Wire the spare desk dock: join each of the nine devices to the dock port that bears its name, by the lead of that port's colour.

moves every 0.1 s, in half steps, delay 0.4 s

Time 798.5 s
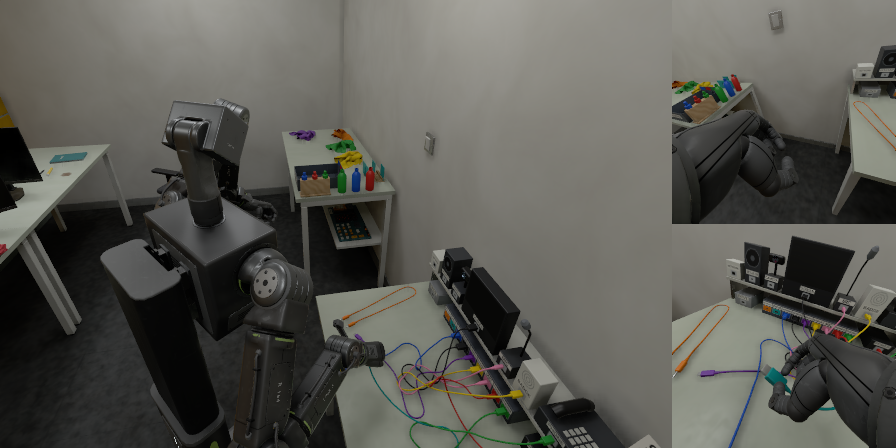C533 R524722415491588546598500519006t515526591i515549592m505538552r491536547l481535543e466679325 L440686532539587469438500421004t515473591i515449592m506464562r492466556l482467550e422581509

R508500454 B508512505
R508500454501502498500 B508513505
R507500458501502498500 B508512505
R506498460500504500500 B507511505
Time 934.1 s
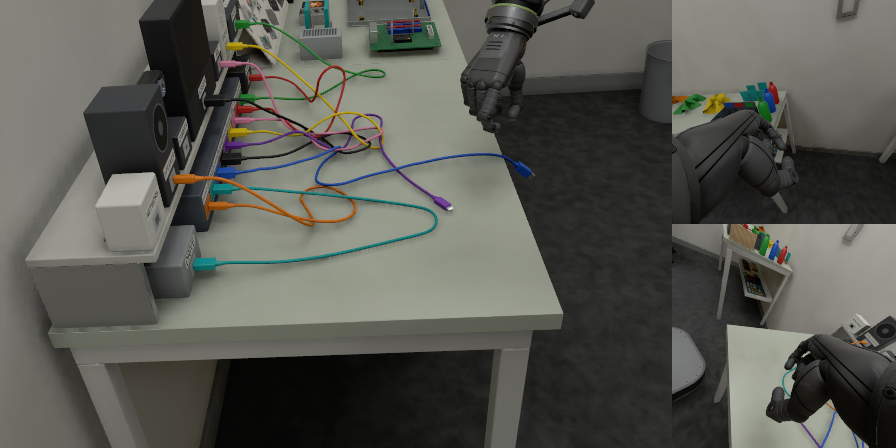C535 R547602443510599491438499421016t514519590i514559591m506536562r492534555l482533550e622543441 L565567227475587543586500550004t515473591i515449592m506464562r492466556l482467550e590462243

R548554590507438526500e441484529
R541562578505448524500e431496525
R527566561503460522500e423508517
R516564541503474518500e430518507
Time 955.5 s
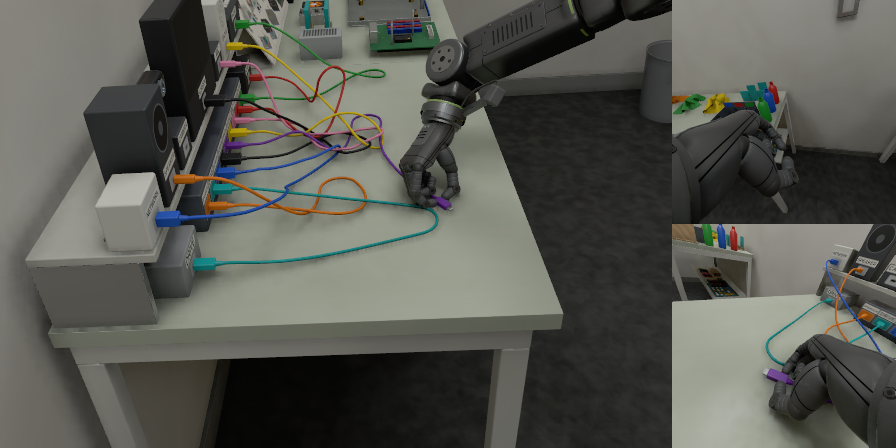C535 R527633445522590463415500448003t515527589i515550591m505536562r492534556l482533550e586554442 L565567227475587543586500550004t515473591i515449592m506464562r492466556l482467550e590462242

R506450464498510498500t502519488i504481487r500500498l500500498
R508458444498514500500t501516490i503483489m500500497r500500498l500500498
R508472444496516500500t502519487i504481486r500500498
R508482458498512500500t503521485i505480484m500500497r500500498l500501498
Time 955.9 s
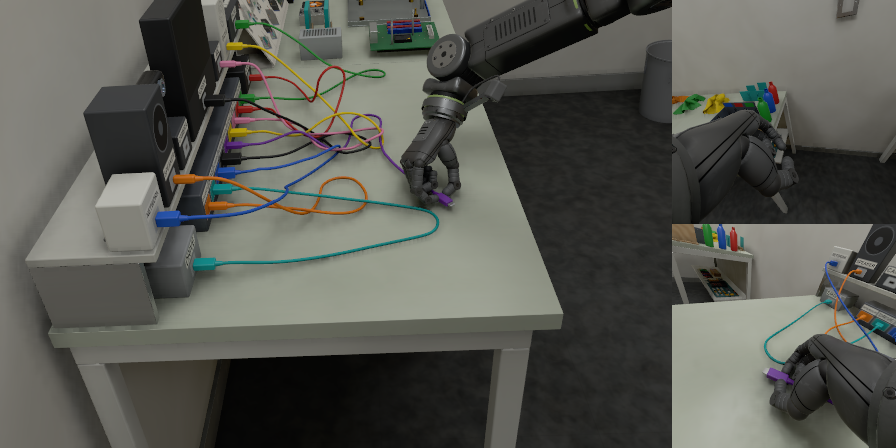C535 R528629445523590463414500448001t515529590i516550592m505536559r492534553l482533547e591551445 L565567228475587543586500550004t515473591i515449592m506464562r492466556l482467550e590462243

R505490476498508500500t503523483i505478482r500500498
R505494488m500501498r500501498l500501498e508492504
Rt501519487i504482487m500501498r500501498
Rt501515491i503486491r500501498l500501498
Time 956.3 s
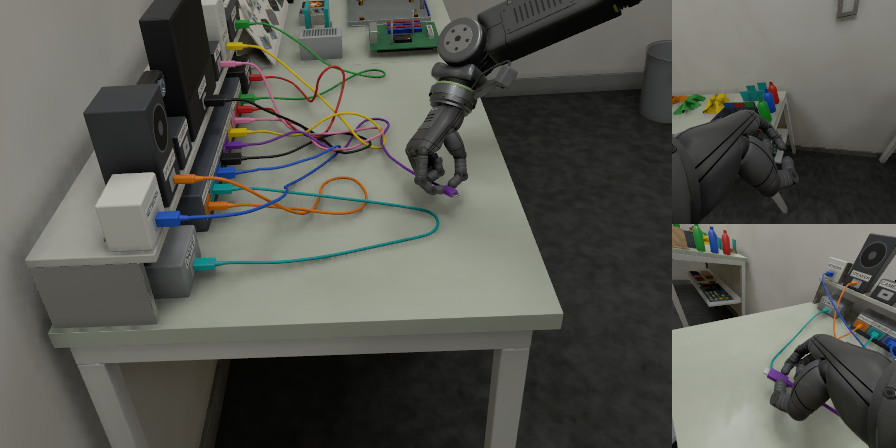C535 R528623436521589460411501455001t515529591i516549592m505536555r492533550l482533545e600548446 L565567227475587543586500550004t515473591i515449592m506464562r492466556l482467550e590462242

Rt500512493i502489493m500501499
Rr500501499
hold
hold
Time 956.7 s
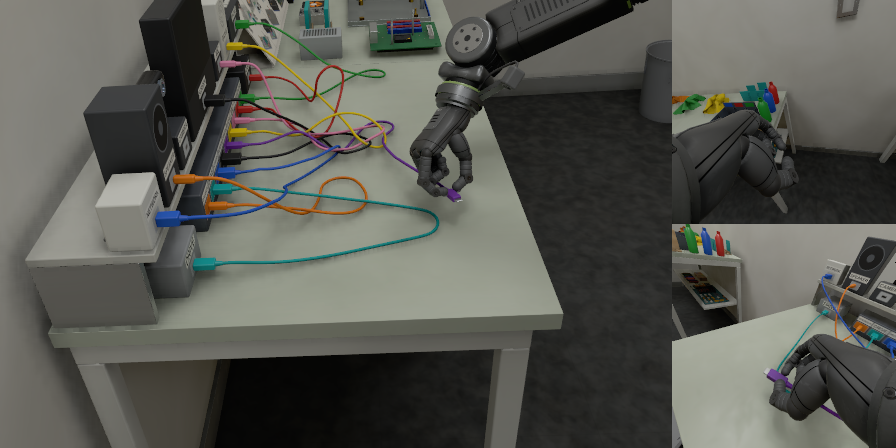C535 R529622434520589459410501457002t516529591i515549592m505537553r492534548l482535543e602547446 L565567227475587543586500550004t515473591i515449592m506464562r492466556l482467550e590462243

hold
hold
R505502478500504500500
R510506454500508500500
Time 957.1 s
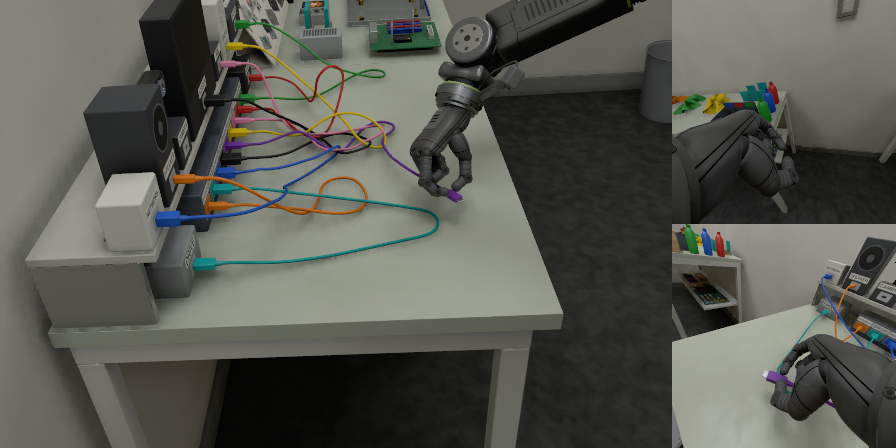C535 R529622434520589459410501457002t514529590i518549592m505538552r492535547l482535542e601547446 L565567227475587543586500550004t515473591i515449592m506464562r492466556l482467550e590462243

R515510433500510500500
R517512423500512502500
R518514419500512502500t503512493r499501500l500500501
R517516423498512500500t504514492i501486491e524502491
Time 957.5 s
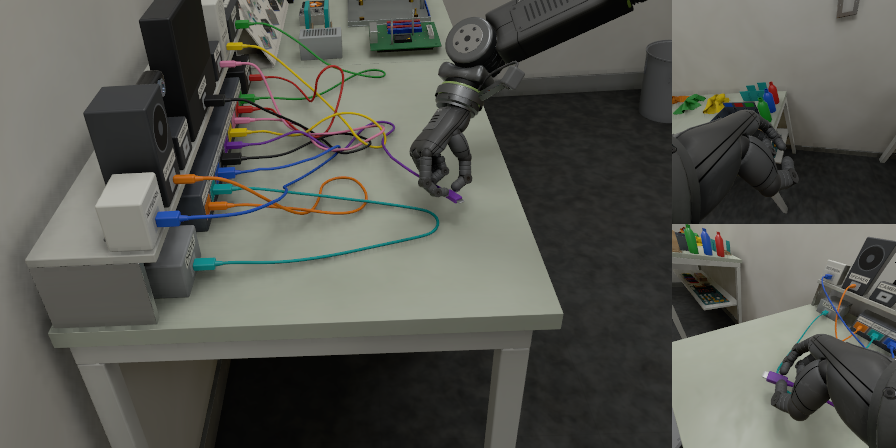C535 R529622431519589459409501459002t514529590i518549592m505538552r492535546l482535542e603547446 L565567227475587543586500550004t515473591i515449592m506464562r492466556l482467550e590462243

R515518429498512500500t504517490i501484489e516502493
R515522437498510500500t504516490
R510524450500508500500t501512493i502489493
R507524466500506500500t501512493
